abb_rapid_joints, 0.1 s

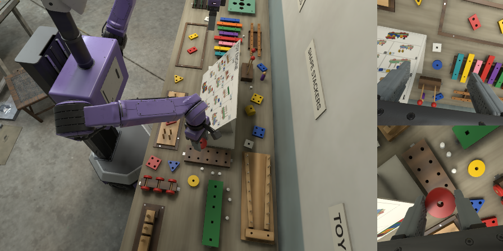R joints 154 21 26 93 -18 -77 -105, 551 -223 158, 19 -8 -98, -40 -92 0, 47. L joints 159 14 6 64 24 -117 39, 530 320 303, 0 0 -100, 0 100 0, 94. Torso joints 585. Base. Camera 551 -605 950, -6 49 -87, 99 14 1
T_ROB_R: MoveAbsJ [154.5,21.2,25.7,93.4,-18.2,-77.2,-105.0], vmax, fine, tool0;
T_ROB_R: g_MoveTo 46.5;
T_ROB_L: MoveAbsJ [158.8,13.6,6.3,64.4,24.3,-117.0,39.0], vmax, fine, tool0;
T_ROB_L: g_MoveTo 94.0;
Set_torso [585.3];
Set_base [0.0,0.0,0.0];

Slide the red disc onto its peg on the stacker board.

T_ROB_R: MoveAbsJ [162.6,18.6,28.4,104.5,-15.1,-75.9,-97.7], vmax, fine, tool0;
T_ROB_R: g_MoveTo 37.5;
T_ROB_L: MoveAbsJ [158.8,13.6,6.3,64.4,24.2,-116.9,38.9], vmax, fine, tool0;
